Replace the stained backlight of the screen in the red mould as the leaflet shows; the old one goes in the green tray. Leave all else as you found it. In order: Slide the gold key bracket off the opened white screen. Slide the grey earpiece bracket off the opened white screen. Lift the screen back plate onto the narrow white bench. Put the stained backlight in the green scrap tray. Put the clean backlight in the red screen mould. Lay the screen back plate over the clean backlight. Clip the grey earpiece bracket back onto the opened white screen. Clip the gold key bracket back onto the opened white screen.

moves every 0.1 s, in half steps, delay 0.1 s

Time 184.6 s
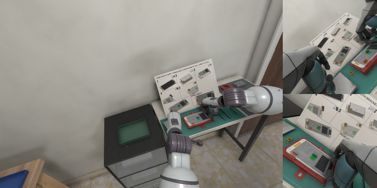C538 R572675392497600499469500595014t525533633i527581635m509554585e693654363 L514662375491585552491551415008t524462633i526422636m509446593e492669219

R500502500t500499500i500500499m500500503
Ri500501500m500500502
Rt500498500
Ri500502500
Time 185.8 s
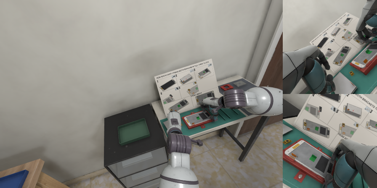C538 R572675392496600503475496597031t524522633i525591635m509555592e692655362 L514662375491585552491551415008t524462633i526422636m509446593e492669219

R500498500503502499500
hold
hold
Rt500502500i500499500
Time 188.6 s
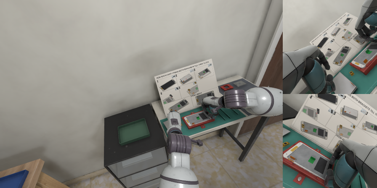C538 R572672392496600505477495597009t524536634i527575636m509554582e691655363 L514662375491585552491551415008t524462633i526422636m509446593e492669219

hold
hold
R518498504500492500500
R537498509500486500500
R551504512499482502500
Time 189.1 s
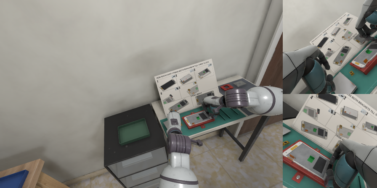C538 R574672392496600505474494596009t524536634i527575636m509555581e693654363 L514662375491585552491551415008t524462633i526422636m509446593e492669219

R551516512497480501500e584466490
R533526508497486501500
R511534504
R500532500
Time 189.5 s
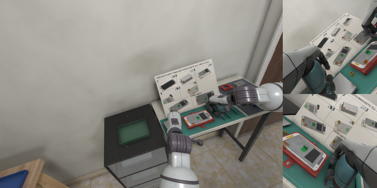C538 R583676394495600503463495593009t524536634i527575636m509555581e707649361 L515662375491585552491551415008t524462633i526422636m509446593e492669219

R500520500
R500508500
hold
R500502500
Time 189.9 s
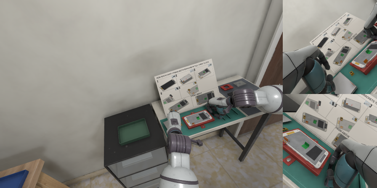C538 R582679394495600503463495593009t524536634i527575636m509555581e708650359 L514662375491585552491551415008t524462633i526422636m509446593e492669219

hold
Rt500503499i500496499
Rt500501500i500499500
R500498500t500499500i500501500
R500484500
R497468501t500499500i500502500
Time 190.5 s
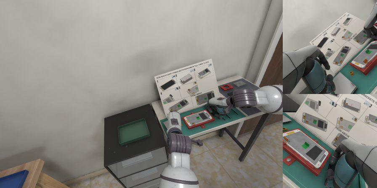C538 R582679394495600503463495593009t524535634i526576636m509555581e708650359 L514662375491585552491551415008t524462633i526422636m509446593e492669219

R490452499501504504500t500497500i499506500m500499504
R479448494498508512500t500497500i499507500m500500507
R465464492498512518500t500498500m500500508e473514503
R455484490496516524500t500501500m500500507e470528496
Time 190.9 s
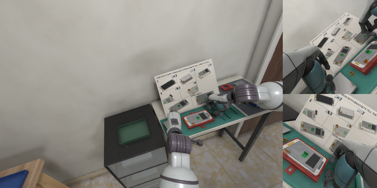C538 R579669394489599503467494594015t524533634i526582636m509554586e706650361 L514662375491585552491551415008t524462633i526422636m509446593e492669219

R449496488495518526500e467538486
R449498488496520528500i500500499m500500503e465542479
R450500486496520528500
R450502486497518527500
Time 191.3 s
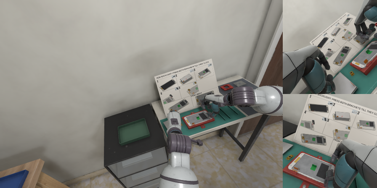C538 R568668391470595502482492598015t524534634i526583635m509554592e699657359 L514662375491585552491551415008t524462633i526422636m509446593e492669220

R452500487497518527500
R455500488498518525500
R465502490498514518500
R477500494500508513500
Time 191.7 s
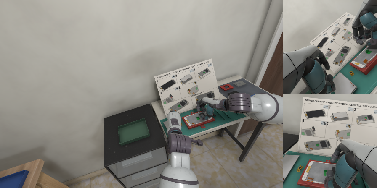C538 R558667389455589503494494600015t524534634i526583635m509554593e691666353 L514662375491585552491551414008t524462633i526422636m509446593e492669220

R488500498500504506500
hold
hold
hold
R500512500t500503500i500497500e509498499
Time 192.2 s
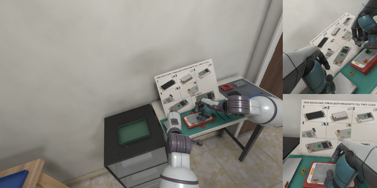C538 R555667388450587504499494600015t524534634i526583635m509554593e688669350 L514662375491585552491551415008t524462633i526422636m509446593e492669220

R502522501t500504500i500495500
R504526501
R502522501i500495500
R500518500i500497500
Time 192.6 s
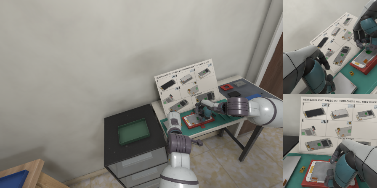C538 R555671388450587504499494600009t524537634i526579635m509554593e690669349 L514662375491585552491551415008t524462633i526422636m509446593e492669219

R500516500t500502500
Rt500502500i500499500
R500504500t500500499
Rt501502499i501496499m500500497
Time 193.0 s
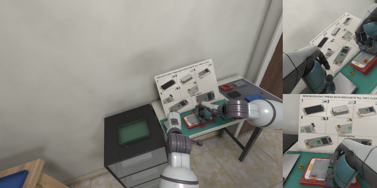C538 R555674388450587504499494600006t524539634i526576635m509554593e691670348 L514662375491585552491551415008t524462633i526422636m509446593e492669219

Rt500499500i500499500m500500501
R500500500502500501500t500502499i500498499m499500500
Rt500502501i500498501m500500502
Rt500505500i501496500
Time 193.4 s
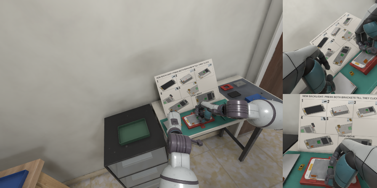C538 R555674388450586505499494600004t524540633i527574635m509554592e691670348 L514662375491585552491551415008t524462633i526422636m509446593e492669219

Ri500496501
Rt500504500i501495500
Rt500504500i500495500
Ri501495500
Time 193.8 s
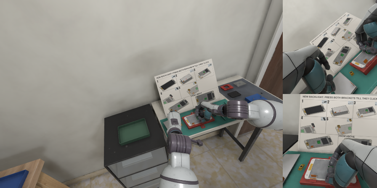C538 R555674388450586505499493600000t524544633i527570636m509554593e691670348 L514662375491585552491551415008t524462633i526422636m509446593e492669219

Rt500504500i500497500
Rt500504500
Rt500499500
Rt500501498i501497498m500500499
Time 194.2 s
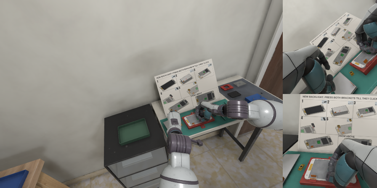C538 R555674388450586505499493600000t524548633i528566636m509554593e691670348 L514662375491585552491551415008t524462633i526422636m509446593e492669219

Rt500504497i501494497m500499496
R500498500t501507497i502493496
R500490500m500500496
R500480500i501493496m500500496
